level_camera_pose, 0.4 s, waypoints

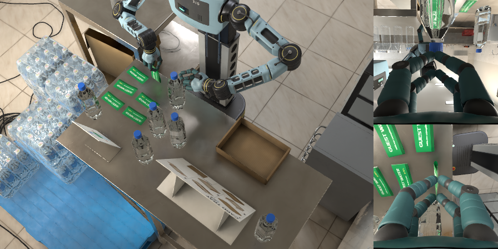R -251 1693 1232, 0 100 0, 69 0 72, 0, tips 18 -4 133, 19 11 133, -19 8 133, -19 -7 133. L -92 1548 1063, -74 37 56, -60 1 -80, 0, tips 19 4 131, 19 -8 131, -19 -7 131, -19 6 131. Base. Camera 1840, -4 88 47, 100 5 0
R437923558500600500569500572000t500500500i500500500m500500500r500500500 L477887516426537556440501420000t500500500i500500500m500500500r500500500 B500500500

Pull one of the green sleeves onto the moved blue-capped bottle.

R437908558499600499596501527000t500506497i500491497m500491496r500508497 Lt500498499i500504499m500504498r500496498
